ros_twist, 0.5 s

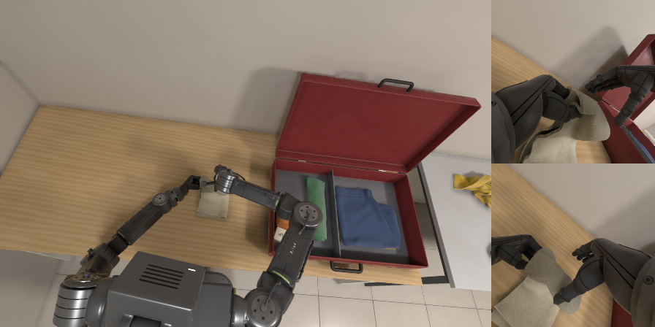R 539 -54 944, -9 14 -99, 99 8 -8, 78, tips 13 -6 105, 18 85 106, 3 84 105, -11 85 102, -23 83 88. L 535 -13 903, 7 -99 -7, -100 -7 0, 1, tips 13 -30 105, 18 -43 106, 2 -44 107, -11 -39 102, -23 -40 92. Base. Camera 112 -88 1965, 45 -7 -89, 7 -99 12

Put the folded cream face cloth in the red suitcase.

right_twist: {linear: {x: -0.007, y: 0.000, z: -0.015}, angular: {x: 0.09, y: 0.21, z: -0.06}}
right_gripper: {position: 0.081}
right_thumb: {thumb_x: 0.000, thumb_y: -0.006, thumb_z: -0.002}
right_index: {index_x: 0.000, index_y: 0.006, index_z: -0.002}
right_middle: {middle_x: 0.000, middle_y: 0.005, middle_z: 0.000}
right_ring: {ring_x: 0.000, ring_y: 0.006, ring_z: 0.000}
right_little: {little_x: 0.000, little_y: 0.005, little_z: -0.003}
left_twist: {linear: {x: 0.000, y: 0.000, z: 0.000}, angular: {x: 0.00, y: 0.00, z: 0.00}}
left_gripper: {position: 0.000}
left_thumb: {thumb_x: 0.000, thumb_y: 0.000, thumb_z: 0.000}
left_index: {index_x: 0.000, index_y: 0.000, index_z: 0.000}
left_middle: {middle_x: 0.000, middle_y: 0.000, middle_z: 0.000}
left_ring: {ring_x: 0.000, ring_y: 0.000, ring_z: 0.000}
left_little: {little_x: 0.000, little_y: 0.000, little_z: 0.000}
cmd_vel: {linear: {x: 0.000, y: 0.000}, angular: {z: 0.000}}
